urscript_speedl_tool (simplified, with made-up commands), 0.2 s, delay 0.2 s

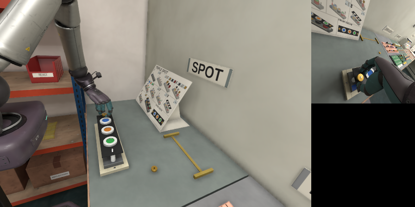R -238 381 647, 0 100 0, 93 0 -36, 32, tips 15 23 124, 24 70 125, 6 70 125, -10 41 61, -22 40 58. Base. Camera 472, 3 43 90, 100 -7 0

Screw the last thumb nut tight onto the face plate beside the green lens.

speedl(in_tool([-0.064, 0.141, -0.048, 0.00, 0.00, -0.40]), a=5)
rq_move(171)
set_thumb([0.000, 0.000, 0.000])
set_index([0.000, 0.000, 0.000])
set_middle([0.000, 0.000, 0.000])
set_ring([0.000, 0.000, 0.005])
set_little([0.000, 0.000, 0.000])
set_base([0.000, 0.000, 0.00])
